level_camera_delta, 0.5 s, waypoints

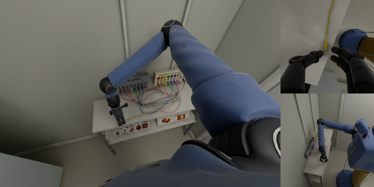R -158 737 382, 1 100 0, 50 0 -87, 22, tips 0 -23 176, 15 21 178, -15 22 178. Base. Head -22 48. Camera 797, 0 75 67, 100 0 0

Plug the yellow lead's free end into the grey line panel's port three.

R504512509500504500489t500508498i500493498m500493498 B500500500
